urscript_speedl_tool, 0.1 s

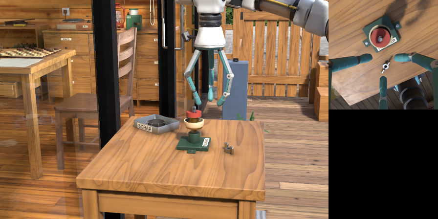R 119 334 1271, 0 100 0, 94 1 34, 49, tips 0 -31 200, 26 16 199, -27 16 200. Camera 1296, 0 27 96, 100 2 0

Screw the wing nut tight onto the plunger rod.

speedl(in_tool([-0.098, 0.072, 0.150, -0.02, -0.01, 0.11]), a=5)
rq_move(183)
set_thumb([0.000, 0.000, 0.000])
set_index([0.000, 0.000, 0.000])
set_middle([0.000, 0.000, 0.000])
